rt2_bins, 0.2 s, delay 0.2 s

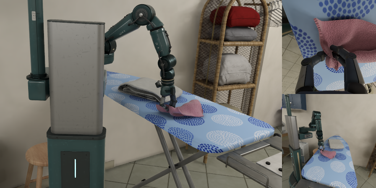R 98 -397 935, 8 -12 -99, 52 -84 14, 1, tips 0 -7 118, 10 9 122, -10 8 121. Camera -1167 -163 1385, 95 -8 -29, -6 -100 6

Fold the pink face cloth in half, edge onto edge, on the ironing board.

0 128 128 128 128 128 128 104 128 130 128 128 127 128 128 126 128
